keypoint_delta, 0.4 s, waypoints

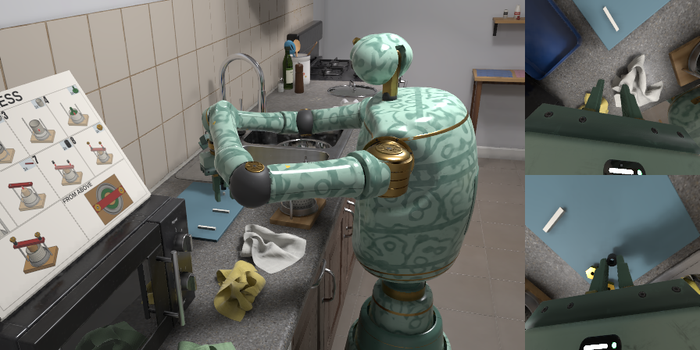R -150 671 1530, -12 99 -12, -69 0 72, 16. L -119 566 1206, -1 100 0, 93 1 38, 30. Base. Camera 726, -1 39 92, 100 4 0

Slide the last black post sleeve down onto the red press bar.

R576393425489500510512501487 L500500500 B500500500
